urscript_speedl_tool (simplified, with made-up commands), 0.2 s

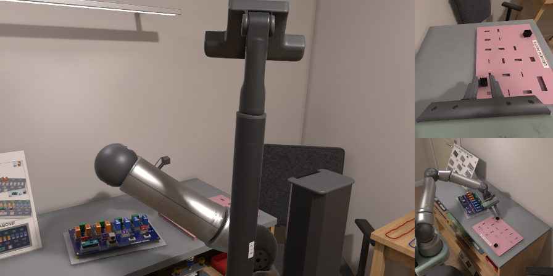R -97 571 1282, 54 71 45, 65 -1 -76, 26. Base. Camera 625, 1 25 97, 100 -4 0

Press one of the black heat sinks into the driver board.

speedl(in_tool([-0.006, 0.001, 0.002, 0.00, 0.00, 0.00]), a=5)
rq_move(195)
set_base([0.000, 0.000, 0.00])
